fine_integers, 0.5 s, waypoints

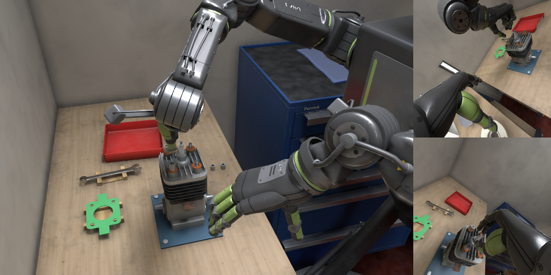R 497 -175 253, -6 -21 -98, -25 -94 22, 23, tips 15 28 124, 24 66 125, 6 66 125, -10 40 66, -22 39 59. L 453 114 276, 0 0 -100, -78 62 0, 96, tips 15 12 123, 21 -106 124, 4 -106 125, -13 -107 122, -28 -104 102. Base. Camera 667 438 706, -31 -76 -57, -93 38 0
49741,-17481,25343,29008,-3769,-547,2273,1497,2812,12438,2384,6592,12544,638,6578,12533,-980,4040,6609,-2165,3944,5934,45295,11353,27577,13612,-28291,-20,9600,1506,1200,12308,2109,-10566,12424,399,-10619,12530,-1253,-10691,12154,-2813,-10437,10222,0,0,0

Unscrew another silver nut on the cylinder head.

50304,-16453,20930,28708,-5544,-629,2355,1558,2797,12443,2355,6648,12544,640,6572,12535,-985,4032,6536,-2149,3945,5939,45280,11269,27611,13611,-28297,-27,9600,1506,1200,12308,2108,-10564,12424,399,-10618,12530,-1253,-10692,12153,-2813,-10436,10222,5,12,0
